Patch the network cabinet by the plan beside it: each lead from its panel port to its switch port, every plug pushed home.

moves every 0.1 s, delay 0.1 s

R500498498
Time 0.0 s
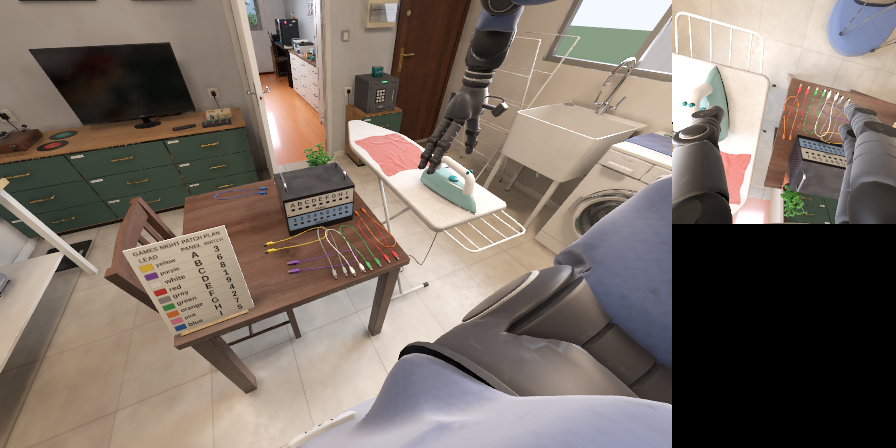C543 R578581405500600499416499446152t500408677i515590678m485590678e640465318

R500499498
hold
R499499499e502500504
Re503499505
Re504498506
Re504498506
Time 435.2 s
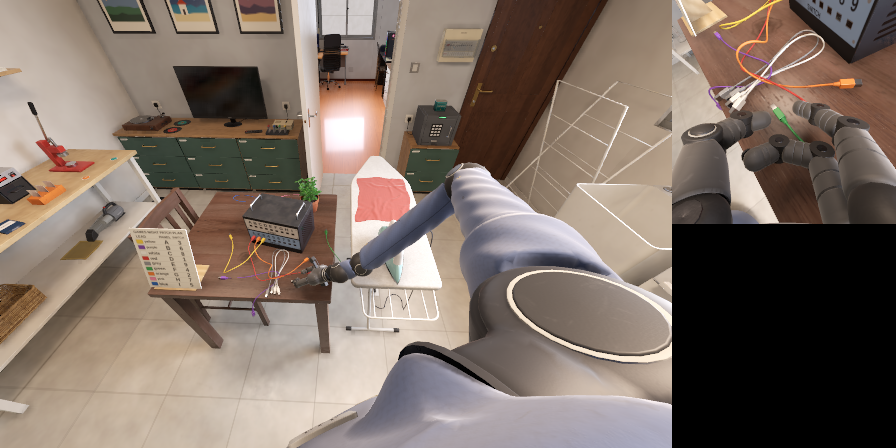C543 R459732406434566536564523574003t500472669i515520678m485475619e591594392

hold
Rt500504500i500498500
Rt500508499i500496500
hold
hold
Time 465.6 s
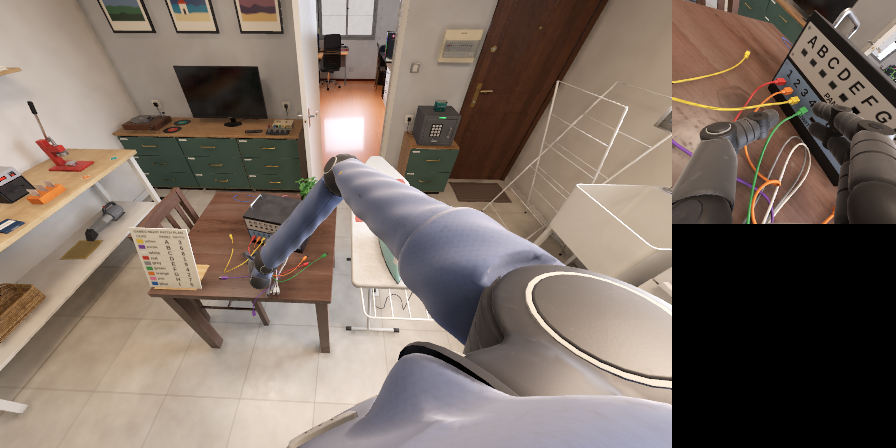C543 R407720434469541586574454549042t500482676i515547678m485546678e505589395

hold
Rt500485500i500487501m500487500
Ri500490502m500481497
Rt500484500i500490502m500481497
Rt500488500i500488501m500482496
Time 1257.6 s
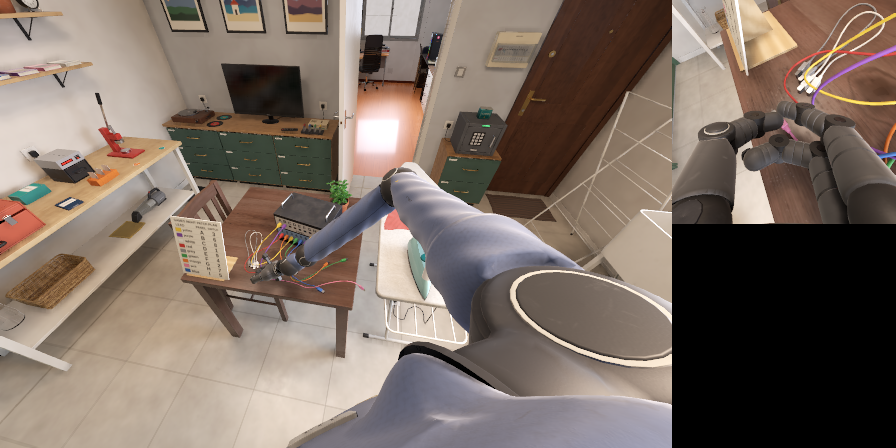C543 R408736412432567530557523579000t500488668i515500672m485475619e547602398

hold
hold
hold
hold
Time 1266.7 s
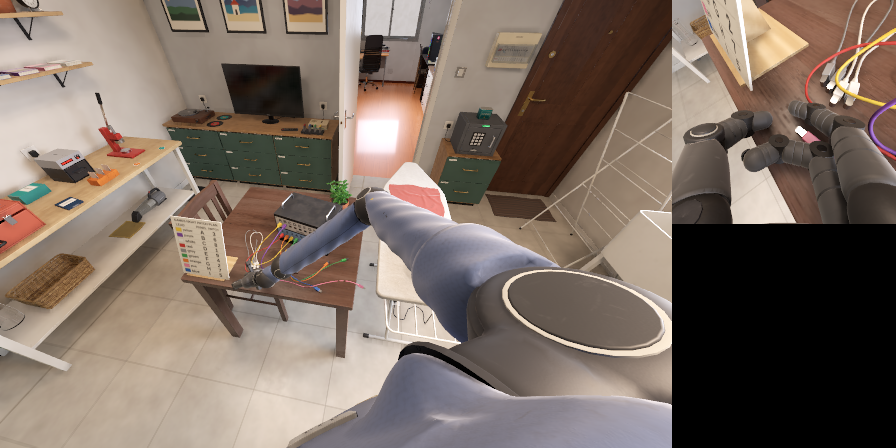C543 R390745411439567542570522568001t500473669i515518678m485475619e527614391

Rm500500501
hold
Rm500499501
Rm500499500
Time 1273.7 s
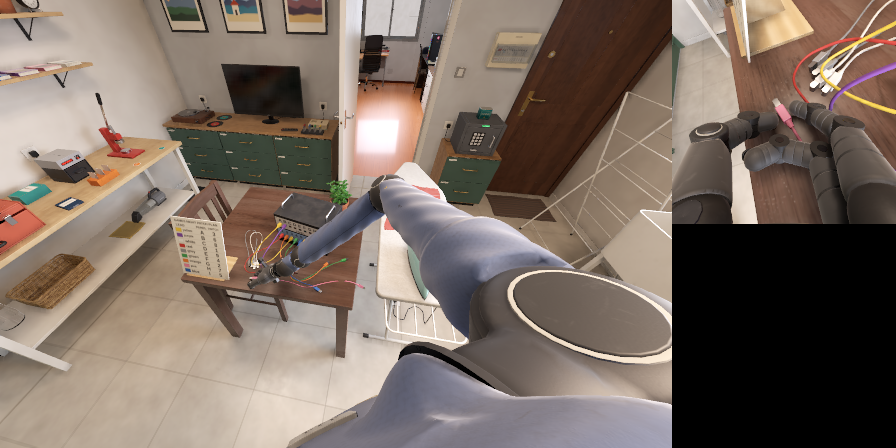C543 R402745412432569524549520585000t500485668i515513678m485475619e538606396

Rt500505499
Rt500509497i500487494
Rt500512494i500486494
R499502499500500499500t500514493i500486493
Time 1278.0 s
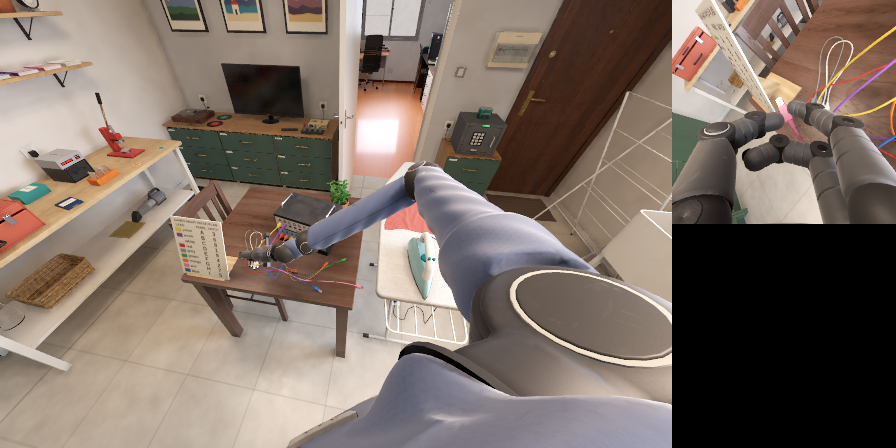C543 R407701413429555544570561538000t500487668i515511676m485475619e566599397

R524492498497525506500t500501497i500486493
R524496497497524505500t500505496i500486493
R523498497498522504500t500510495i500486493
R519499498499519504500
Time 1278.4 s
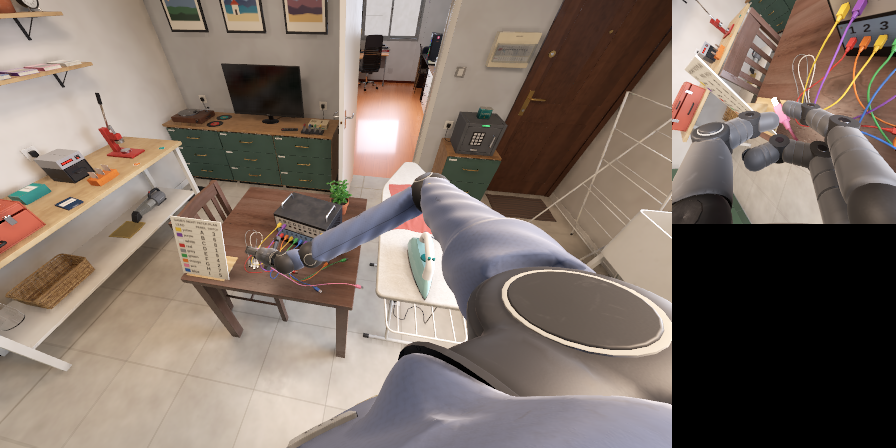C543 R418698414443553563573568509000t500483667i515507675m485475619e569606394

R515500498500514503500
R510500499500509502500t500506501
R505500498501506501500t500511499
R502500498t500516496
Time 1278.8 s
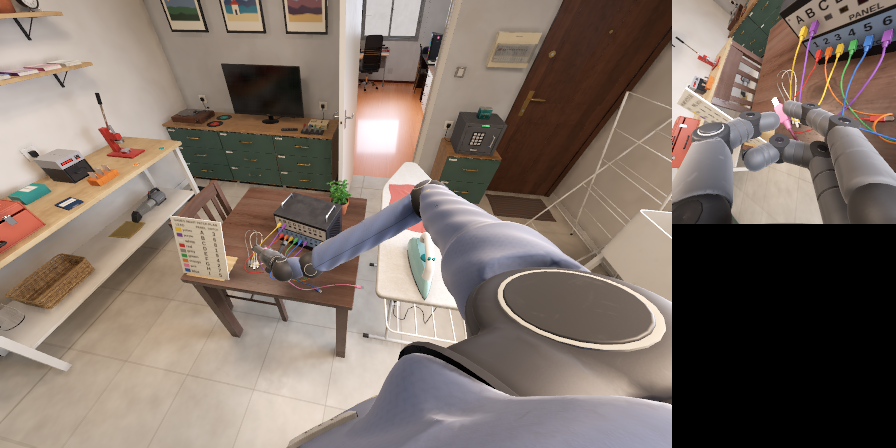C543 R424698414453552571570571495000t500484668i515507675m485475619e568609393

R501499498501502500500t500519492
Rt500517492
Rt500513494
hold
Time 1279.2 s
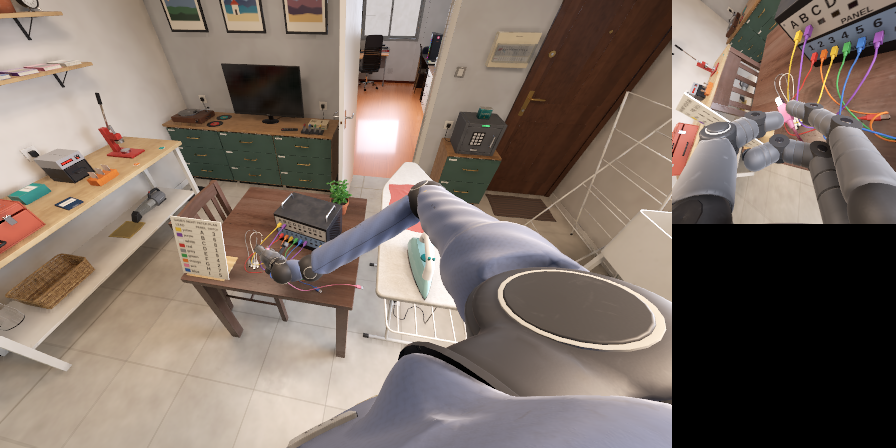C543 R424698414454551573570571494000t500489669i515512676m485475619e567609393

hold
hold
hold
hold
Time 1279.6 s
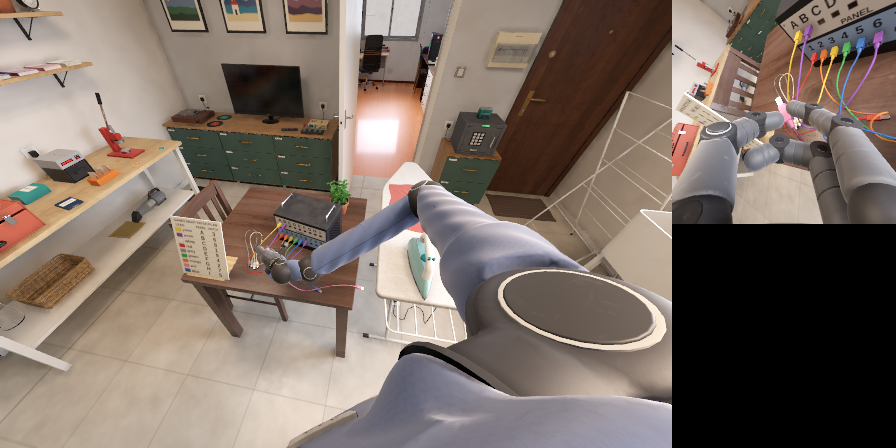C543 R424698414454551573570571494000t500489669i515512676m485475619e567609393

B501501499
B501502498
R500499497500499500500 B502503498
R500499496 B502503498
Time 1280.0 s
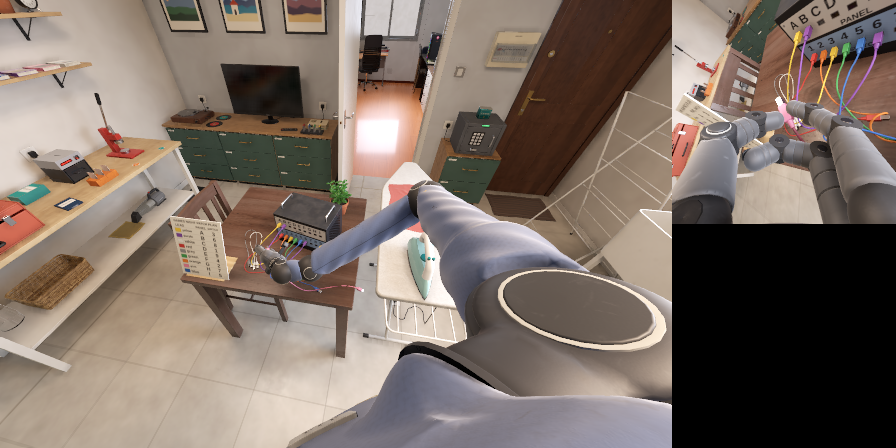C543 R424698414454551573570571494000t500489669i515512676m485475619e567609393

R500498496 B503504497
R500498496500499500500 B503504496
R500499496 B504505495
R500499495500499500500 B504506495
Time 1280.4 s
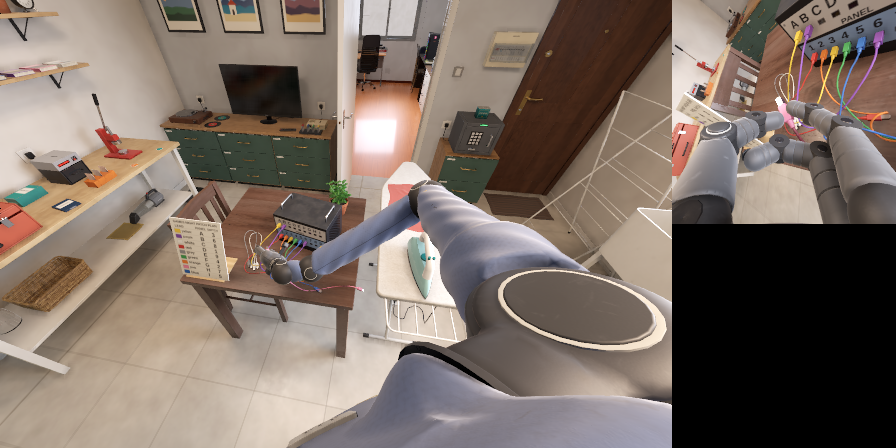C543 R425698413453551572570571495000t500489669i515512676m485475619e567609393

R500499495 B504506495
R500498494500499500500 B505507494
R501498494500498500500 B506508493
R500499494 B506508493
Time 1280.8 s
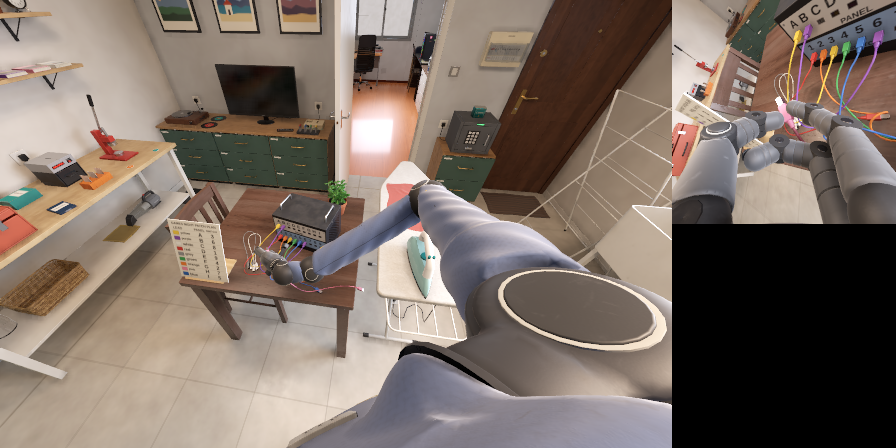C543 R425698411452552571570571496000t500489669i515512676m485475619e568609393

R500499494500499500500 B506508493
R500498494500498500500e501495502 B506509492
R501498494e502496501 B507510491
R501498493500498499500 B508510491
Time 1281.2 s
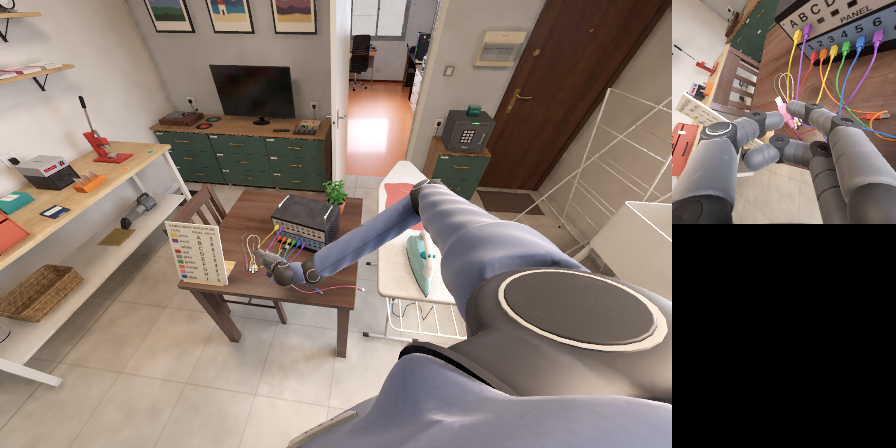C543 R425698409450552570570571498000t500489669i515512676m485475619e568607393

R501499492500498499500 B508511491
R501499493500498500500 B508511491
R501499492500498501500 B508512490
R500498492501498500500 B509512490
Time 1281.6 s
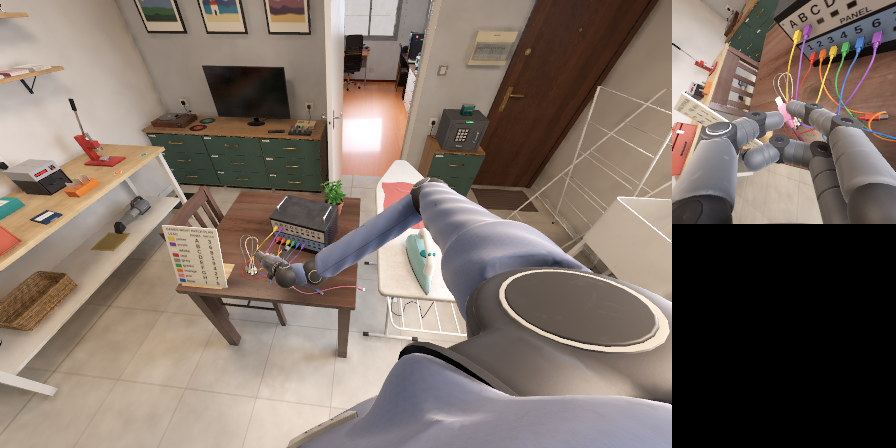C543 R426699407449552568571571499000t500489669i515512676m485475619e569607393

R501498492501498500500 B509512489
R501499492500498500500 B509512489
R502499492500498500500 B509513489
R501498492500497500500 B510514488
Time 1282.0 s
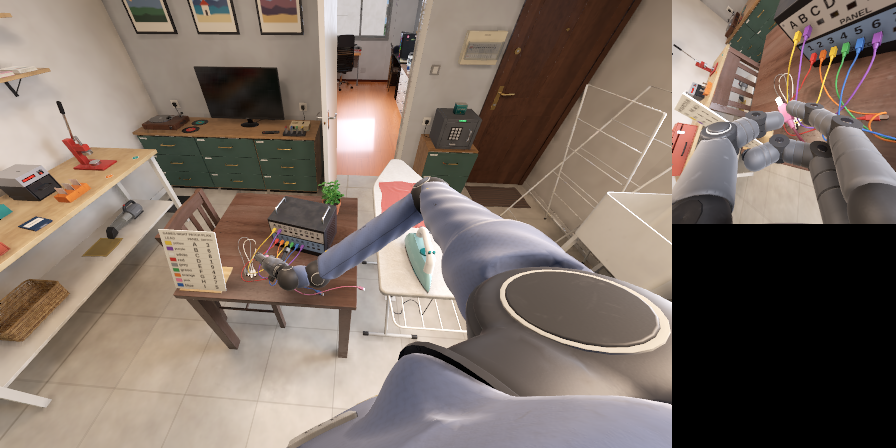C543 R426699404447552567571571502000t500489669i515512676m485475619e569607393

R501498491500497500500 B510514488
R502499491500498500500 B510514488
R502499491500498500500 B510514488
R502499492500497500500 B510514488
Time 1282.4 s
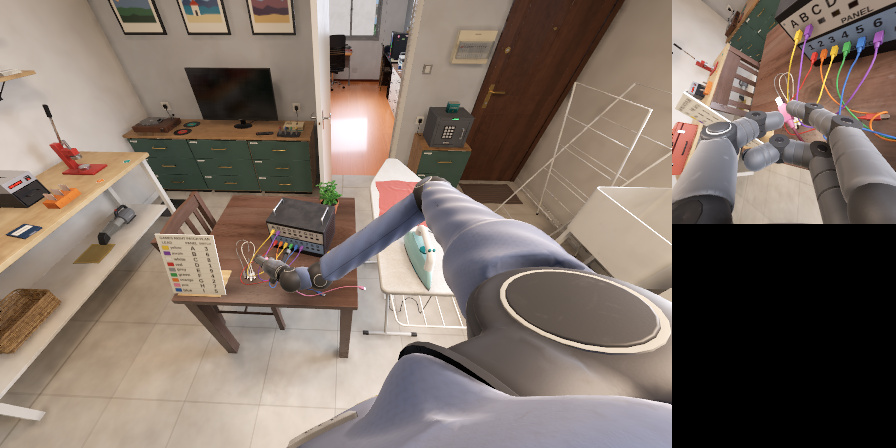C543 R427698401444552565571571504000t500489669i515512676m485475619e571606393

R502499491 B511514488
R503499491501498500500 B511514487
R502499491501497500500 B510514487
R502499491500497500500 B510515488
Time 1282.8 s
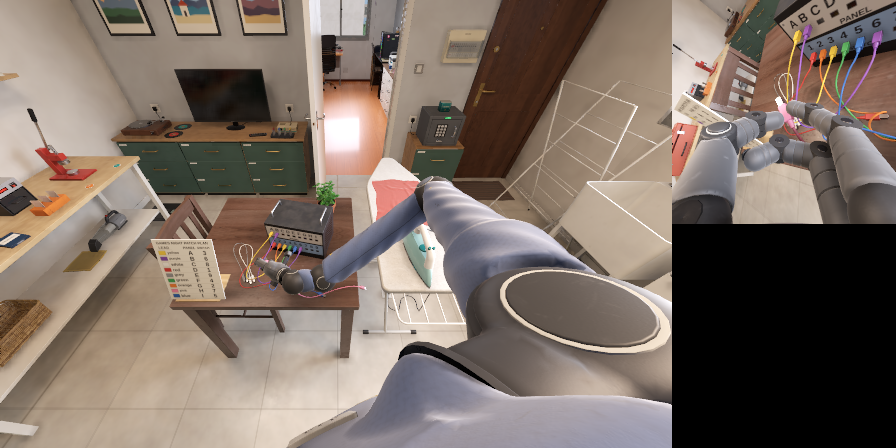C543 R428699398442552563571571507000t500489669i515512676m485475619e572606393

R502498491500497500500 B511515488
R502499491 B511514487
R502499492500498500500 B510514487
R503499491500497500500 B510515488
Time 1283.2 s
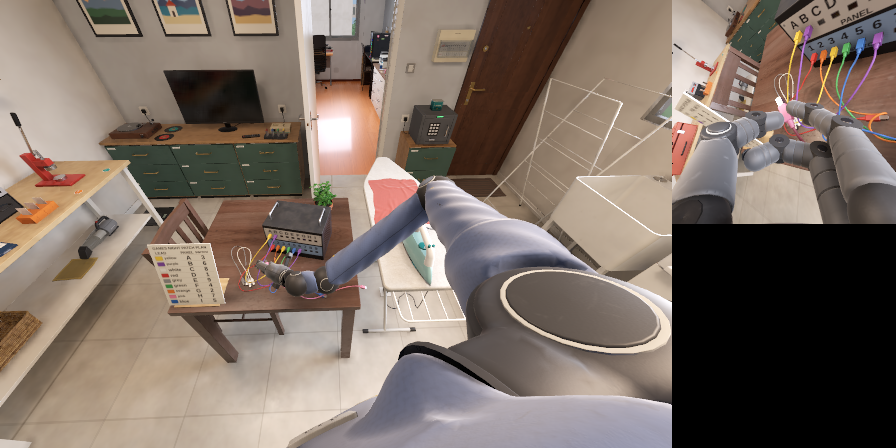C543 R429699395440552561570571509000t500489669i515512676m485475619e574606393

R503498491500497500500 B511515488
R502499491500497500500 B511514488
R502499492 B510514488
R503499492500498500500 B510514488
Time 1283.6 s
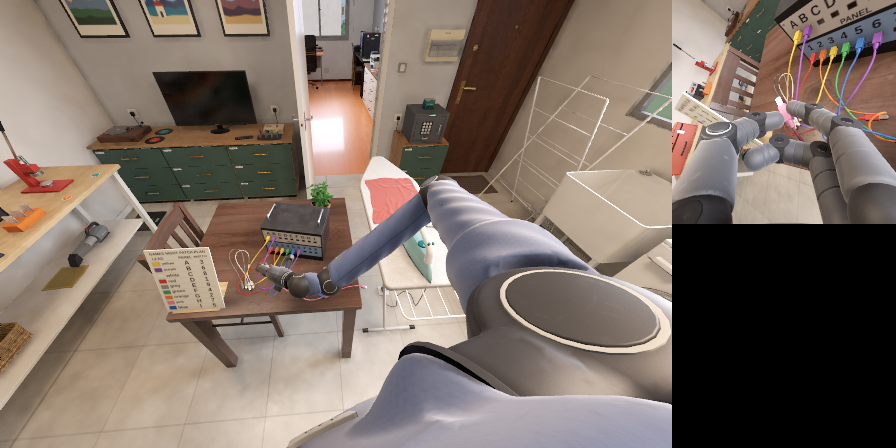C543 R430699391437552558570571512000t500489669i515512676m485475619e575605393

R503499491500497500500 B510513488
R503499492 B509513489
R503499493500498500500 B509513489
R502498492500498500500e503496501 B509513489
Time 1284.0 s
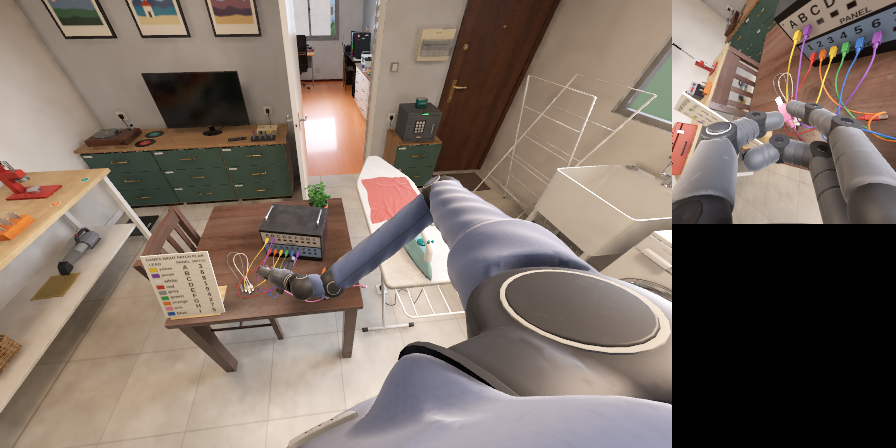C543 R431699388436552556569571514000t500489669i515512676m485475619e577605392

R502498492501497500500 B509512489
R501499493 B509512490
R503499493500498500500 B509512490
R502499493 B508511490
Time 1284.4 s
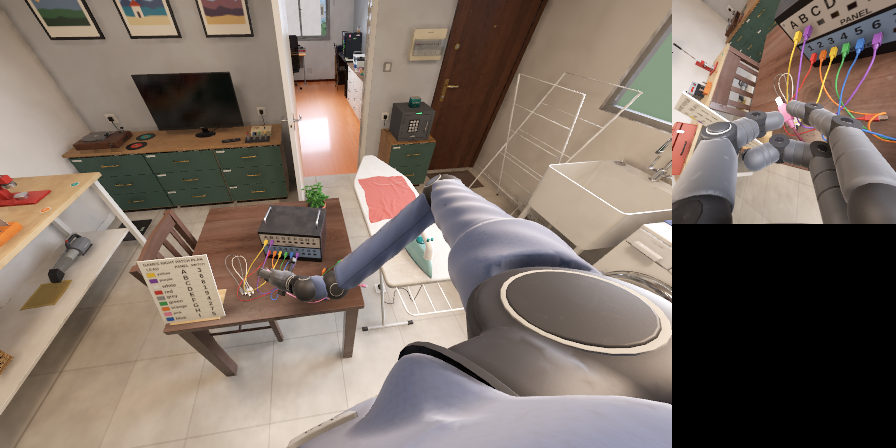C543 R432698386434552554569570517000t500489669i515512676m485475619e578604392

R502499493500498500500 B507510491
R503499493500498500500 B507510491
R503499494500498500500 B507510492
R502499495 B507509492
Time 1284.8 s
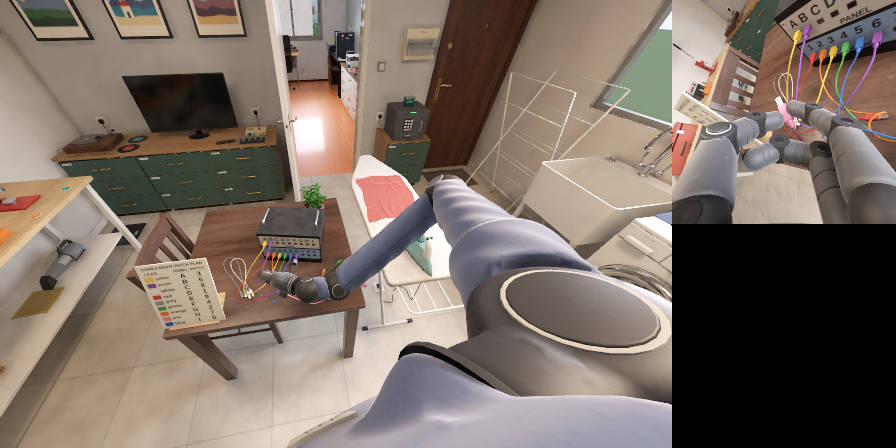C543 R433698384432552552568571518000t500489669i515512676m485475619e579604392

R501499495500498500500 B506508493
R502499495 B506508493
R502498495 B505508494
R502498495500499500500 B505507494
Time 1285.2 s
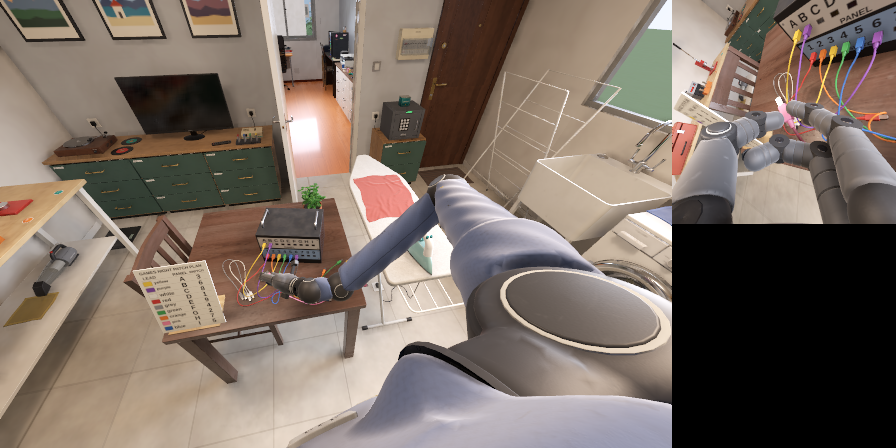C543 R434699382431552551568571520000t500489669i515512676m485475619e581604392

R501498495 B505506494
R501499496501499500500 B504505495
R501499496 B503505496
R501498497500499500500 B503505497
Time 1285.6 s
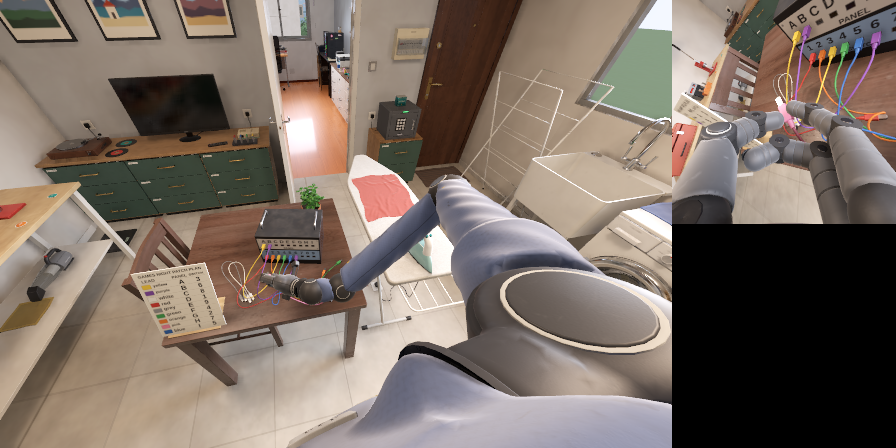C543 R435699381431552550568570521000t500489669i515512676m485475619e581604392

R500498497 B503504497
B502503497
R501499497
B501501499
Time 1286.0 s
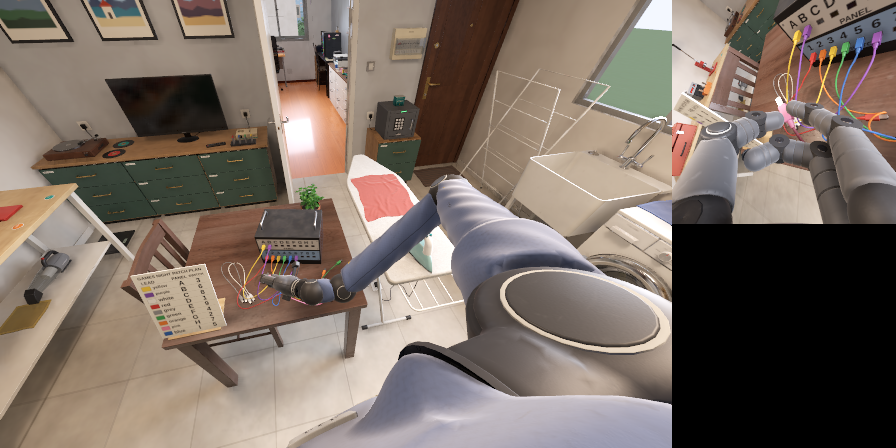C543 R435698380430552550568571521000t500489669i515512676m485475619e582604392

hold
hold
hold
R502501500499502500500
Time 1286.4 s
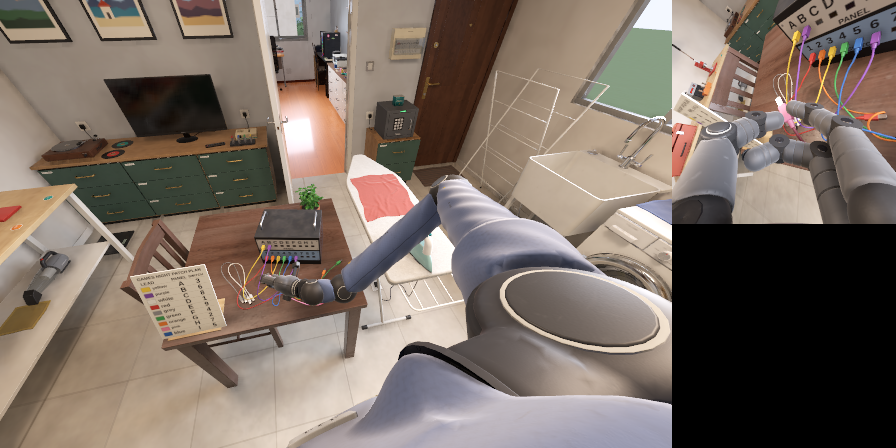C543 R435698380430552550568571521000t500489669i515512676m485475619e582604392

R505503502498504500500
R509508505497507501500
R513512507495510501500
R517516509493512502500
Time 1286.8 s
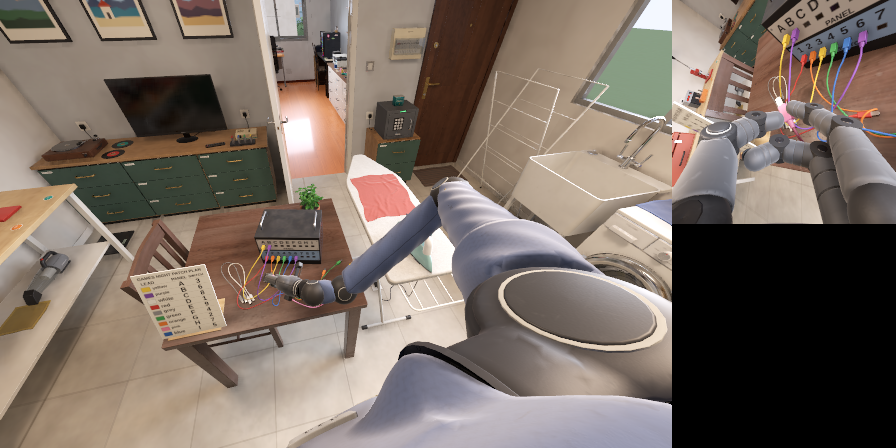C543 R439702383435554553569572511000t500489669i515512676m485475619e583606390

R519517512493514503500
R520518514493516503500
R519518514492517503500e505508495
R517519515492516504500e505507495
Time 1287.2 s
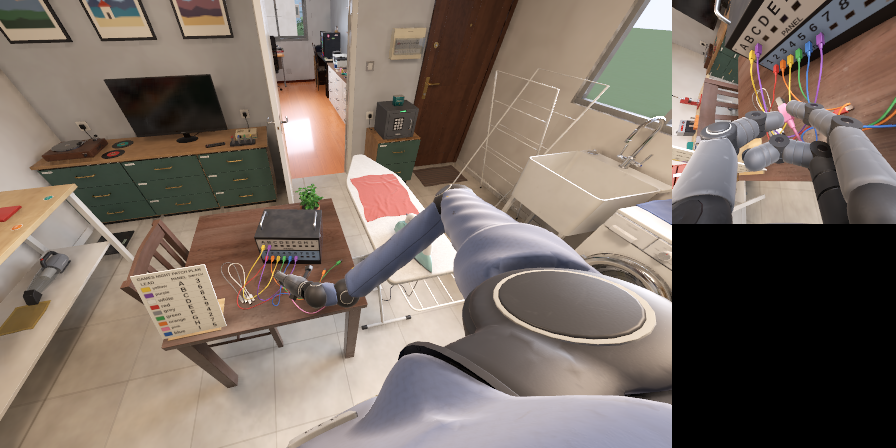C543 R447710389445558560565575487000t500489669i515512676m485475619e586610388

R514519518493515505500e506508494
R512519520493513505500e508506494
R510519521493511505500
R508517523493511505500
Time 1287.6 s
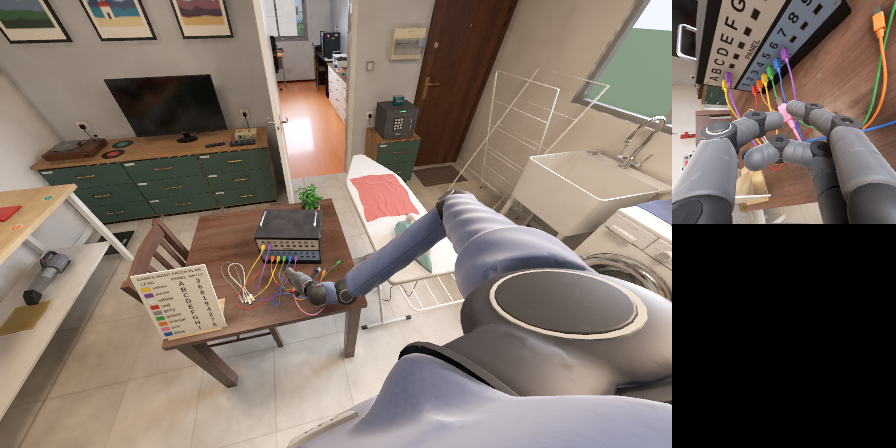C543 R453719398452561564555577467000t500489669i515512676m485475619e588613385

R506516524493511507500
R505514522494509513500
R506512518496506520500
R507509514498502526500
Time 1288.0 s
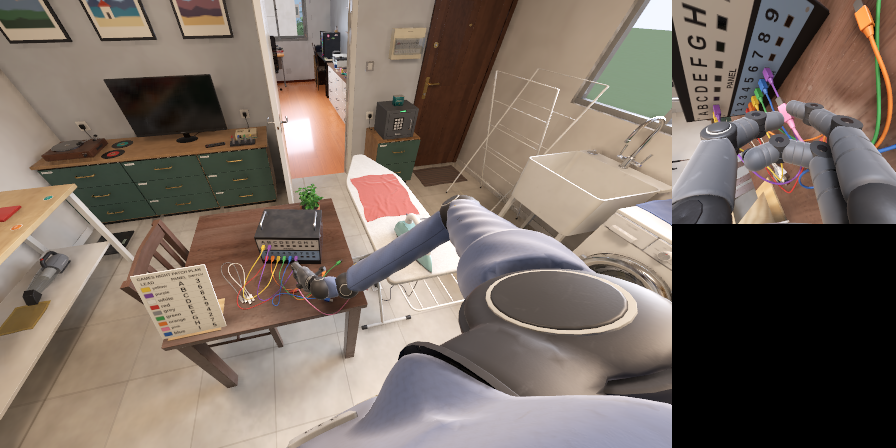C543 R455726408450558565535582454000t500489669i515512677m485475619e592617382

R507506513500500530500
R506504512502500531500e505524483
R505504510503500532500e497531482
R504504510503500532500e490538479
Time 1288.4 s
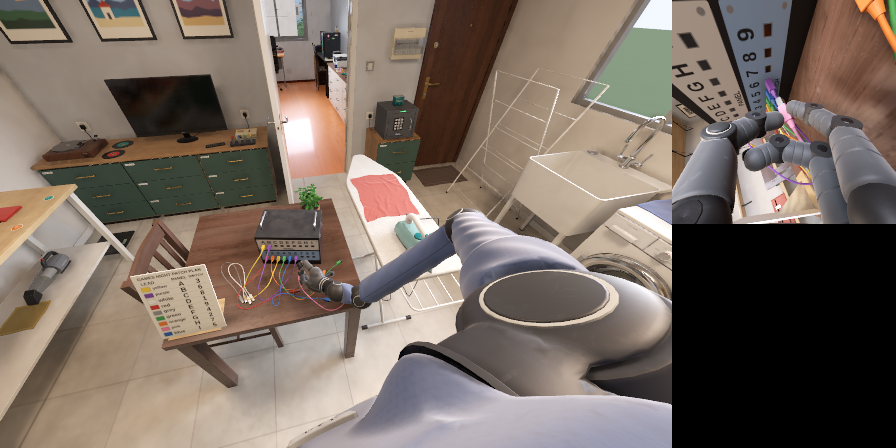C543 R456728414431532565497588453000t500489669i515512677m485475619e594626375

R503504510502500531500e484542477
R501504514502500526500
R500504516502500519500
R499502513502500512500
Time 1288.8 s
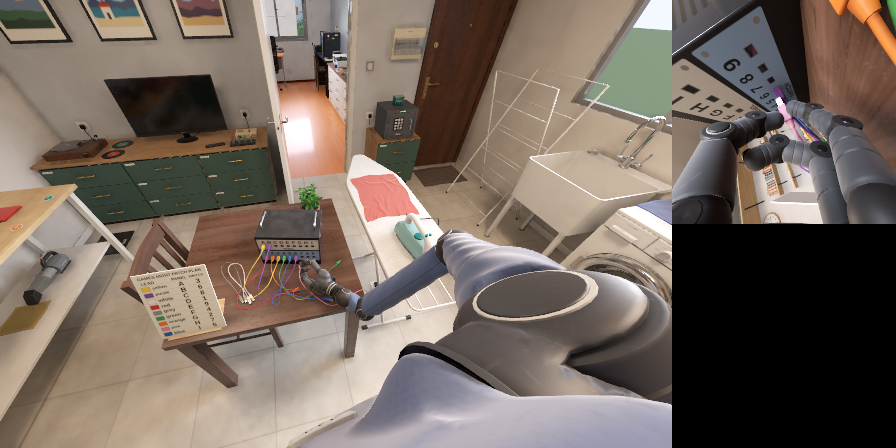C543 R457730420424504565466582454000t500489669i515512677m485475619e588640368

R499500507502501507500
R500499502501501503500
R499499500
R499498500500500501500
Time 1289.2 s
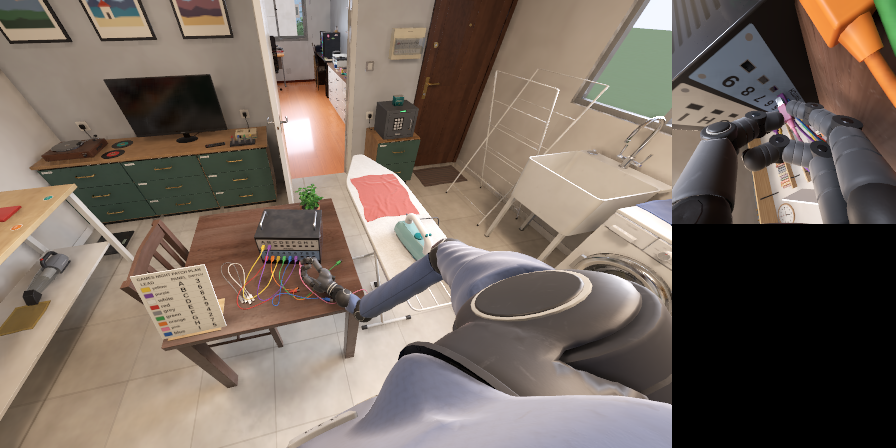C543 R457730423424498565460580455000t500489669i515512677m485475619e586644366

hold
hold
hold
hold
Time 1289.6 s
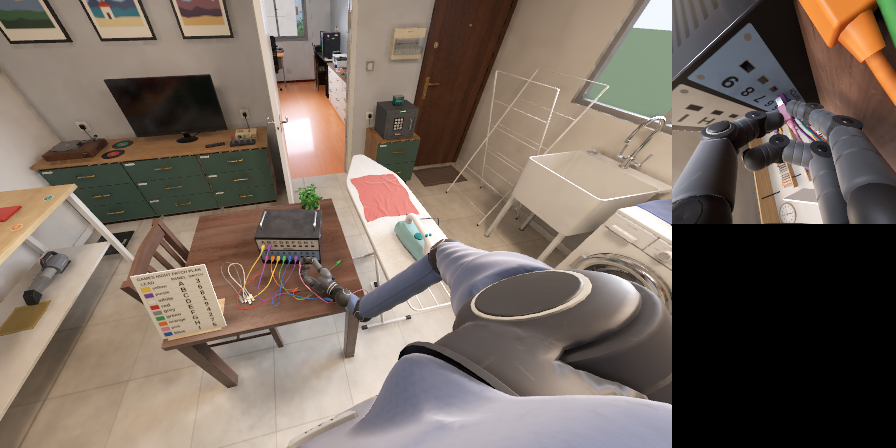C543 R457730423424498565460580455000t500489669i515512677m485475619e585644365

hold
hold
hold
hold
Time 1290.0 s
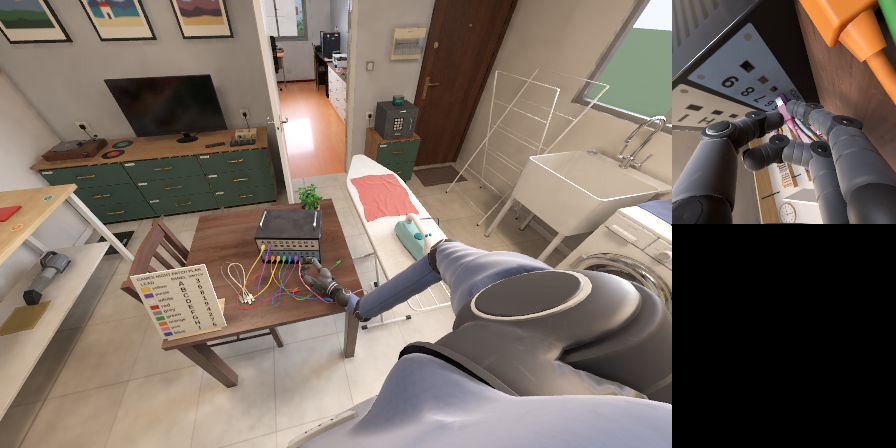C543 R457730423424498565460580455000t500489669i515512677m485475619e585644366

hold
hold
R500499500
R500499501500501500500
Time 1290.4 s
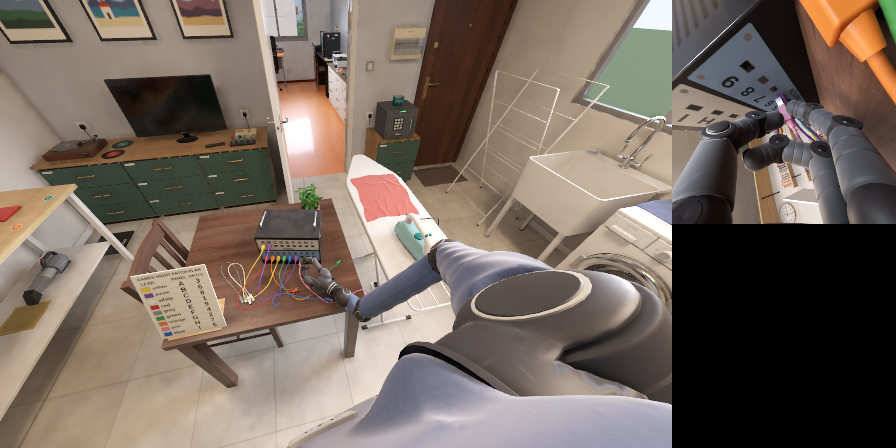C543 R457731423424498565460580455000t500489669i515512677m485475619e585644366

R500498502500502500500
R500498503499503501500
R500498503
R500498503500502500500
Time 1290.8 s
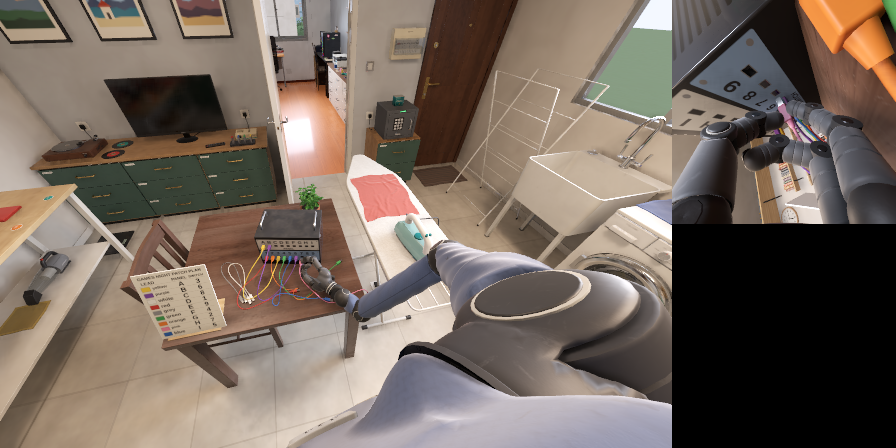C543 R457731425426498567457579455000t500489669i515512677m485475619e585645365

R500498503500502500500
hold
R500498500500501500500
hold
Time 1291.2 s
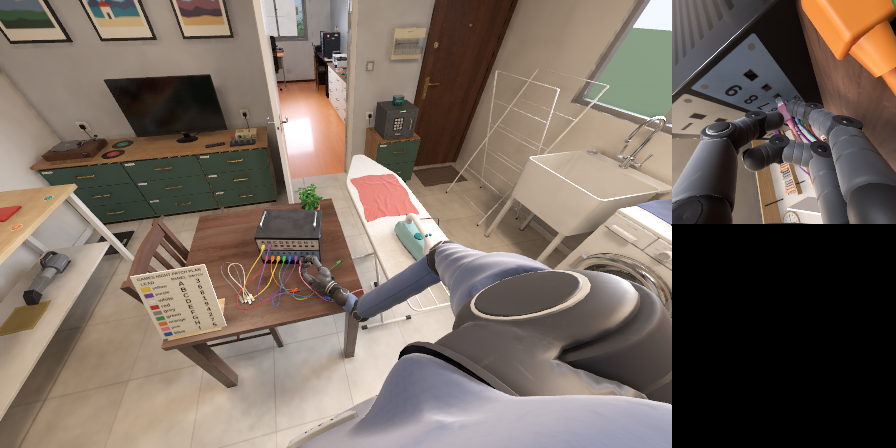C543 R457730426427498569457579456000t500489669i515512677m485475619e584645365

hold
hold
hold
hold
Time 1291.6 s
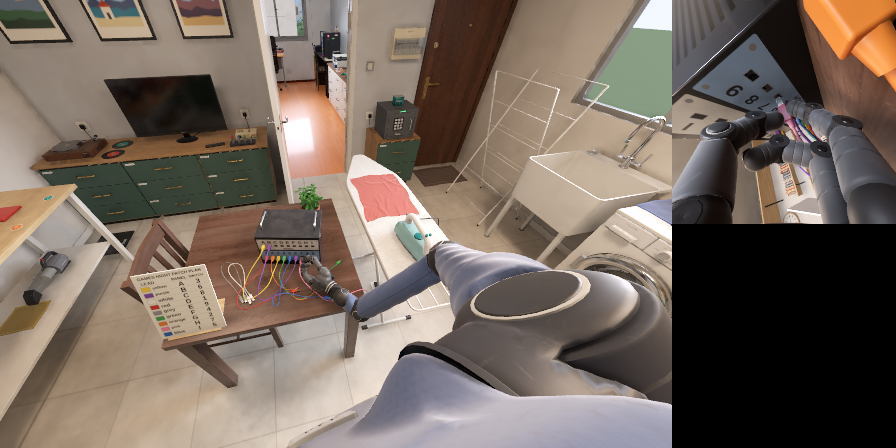C543 R457730426427498569457579456000t500489669i515512677m485475619e584645365

hold
hold
hold
hold
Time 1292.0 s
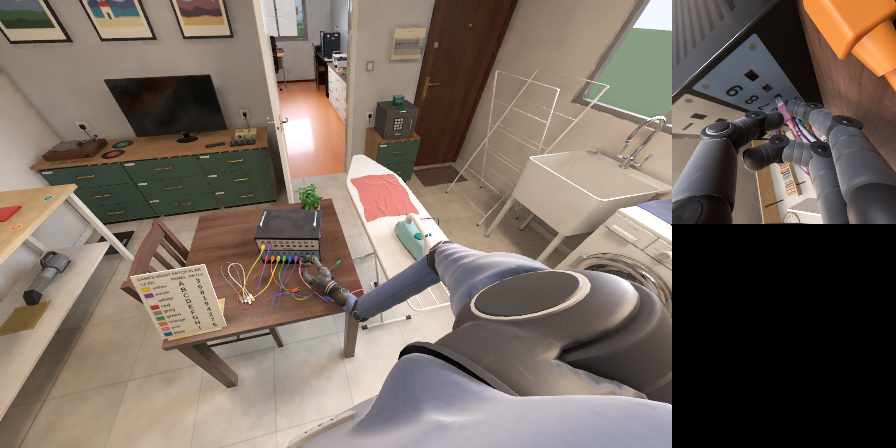C543 R457730426427498569457579456000t500489669i515512677m485475619e584645365

hold
hold
hold
hold
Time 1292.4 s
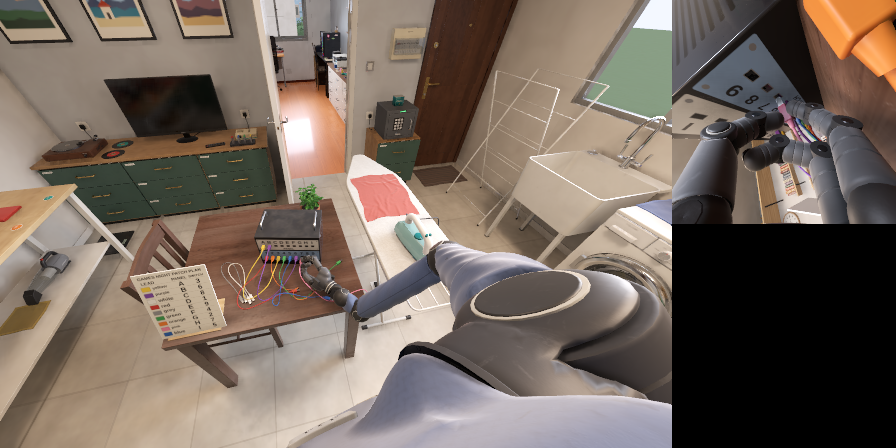C543 R457730426427498569457579456000t500489669i515512677m485475619e584645365

hold
hold
R500498500
R501498501
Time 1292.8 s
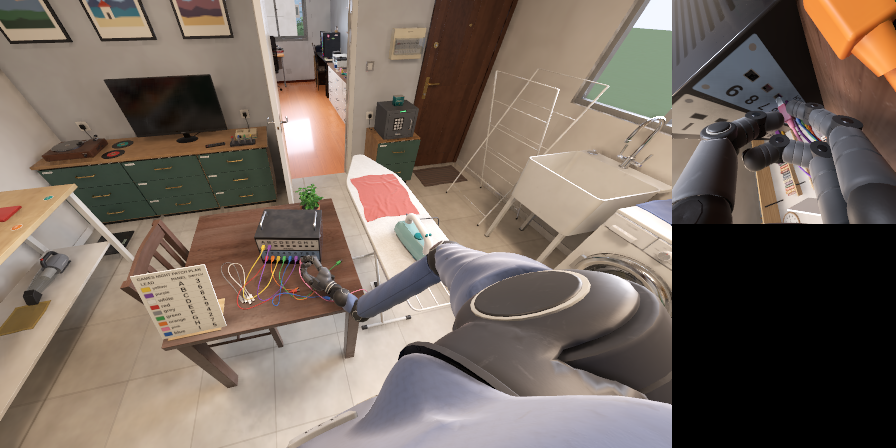C543 R457730426427498569457579456000t500489669i515512677m485475619e584645365

R501498501
R501498501
R500498501
hold
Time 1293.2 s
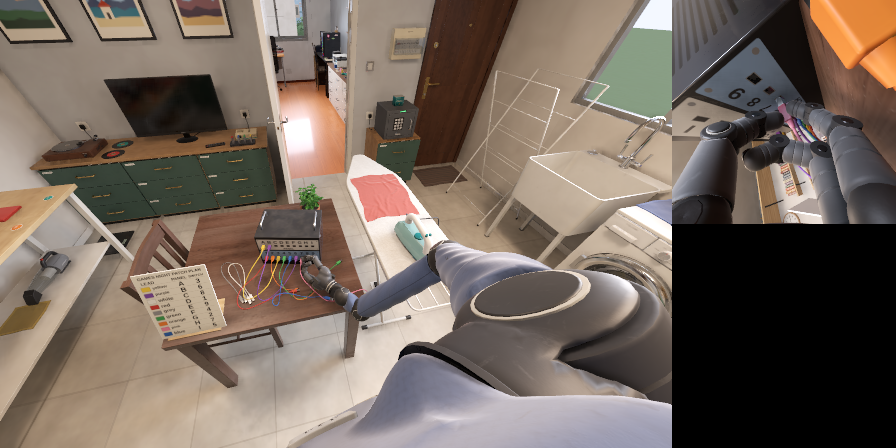C543 R458730427427498569457579456000t500489669i515512677m485475619e585645365

R500498501
R500499501
hold
R499498501
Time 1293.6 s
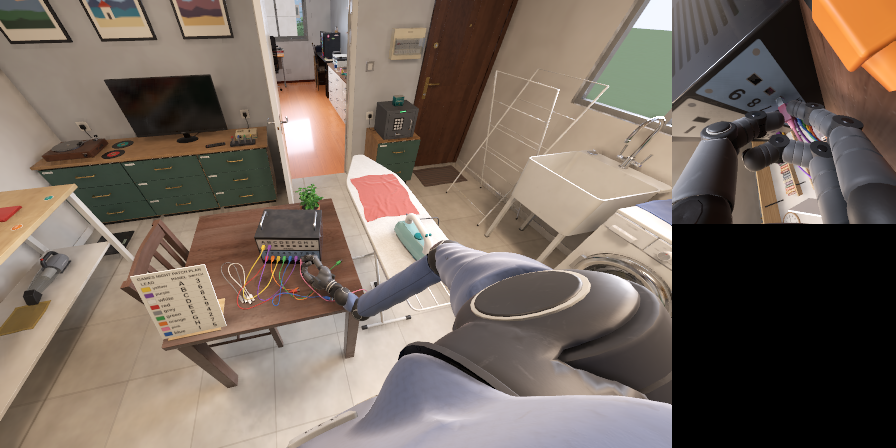C543 R458730427427498569457579456000t500489669i515512677m485475619e585645365

R499498502
hold
hold
R500498501
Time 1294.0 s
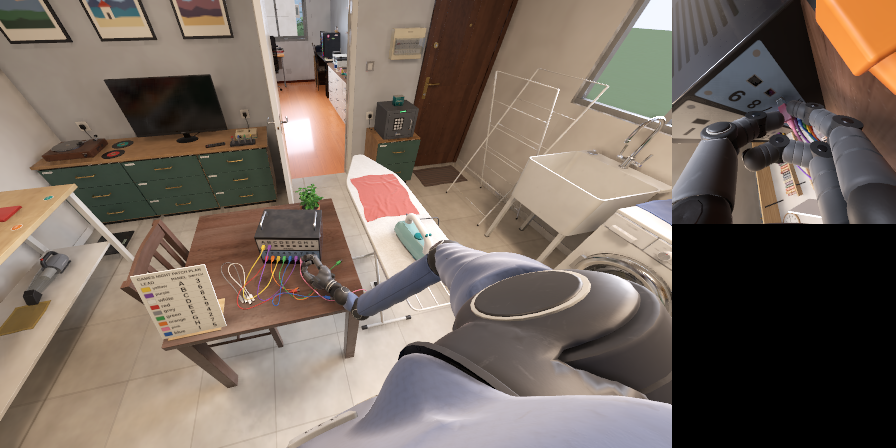C543 R458730428427498569457579456000t500489669i515512677m485475619e584645365

hold
R500499501
R500499501
hold
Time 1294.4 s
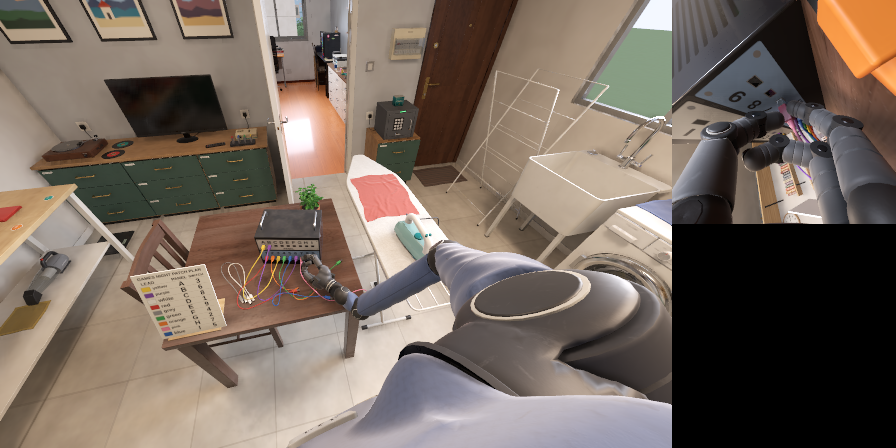C543 R458730428427498569457579456000t500489669i515512677m485475619e584645365

hold
hold
hold
R500499502
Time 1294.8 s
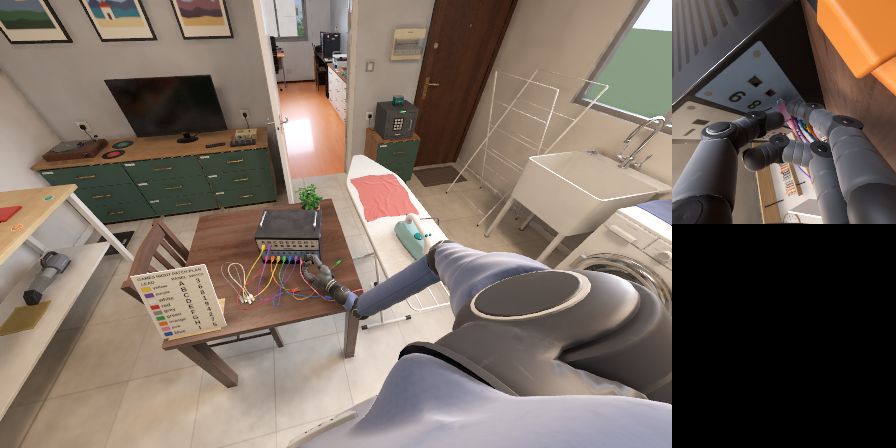C543 R458730428427498569457579456000t500489669i515512677m485475619e584645366

hold
R501499503
hold
R500499504
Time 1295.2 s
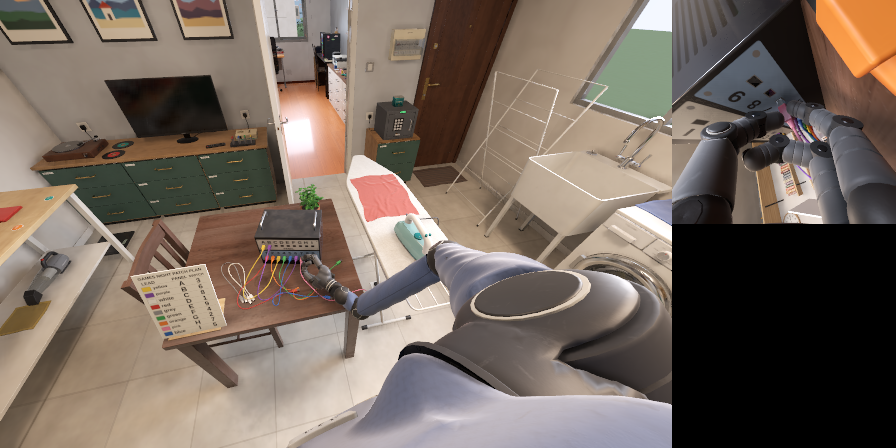C543 R457731429427498568456579456000t500489669i515512677m485475619e584645366

hold
R501499504
hold
hold
hold
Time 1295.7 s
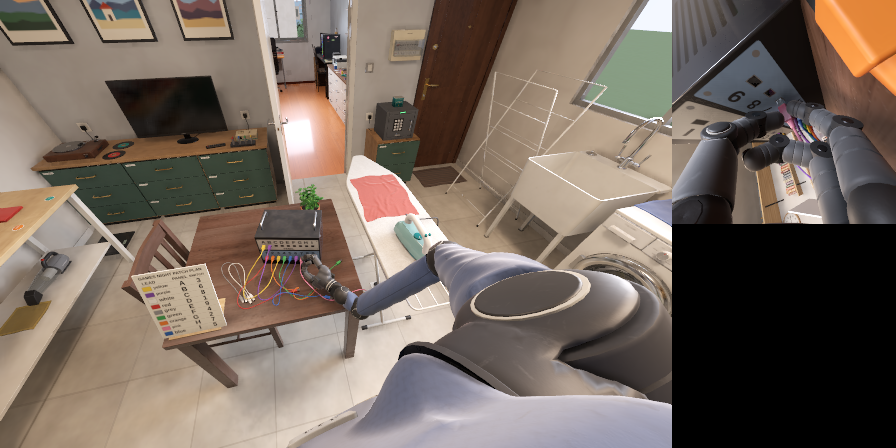C543 R457731430427498568456579456000t500489669i515512677m485475619e584646367

hold
R501499503499500499500
R501498502
R500498500499500499500
R500497498498500499500t500497499
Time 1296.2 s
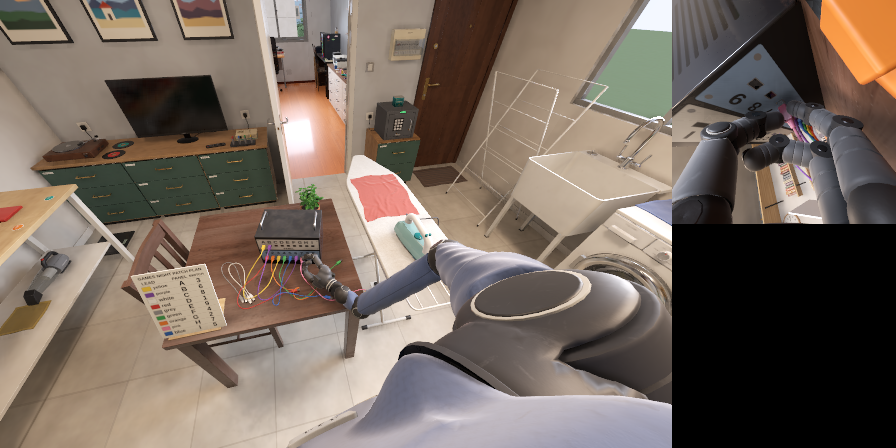C543 R458730429427499568457578455000t500489669i515512677m485475619e585644366

R499497498498500499500t500494499
R499497498499500499500t500491499
Rt500494499
Rt500499497i500485492
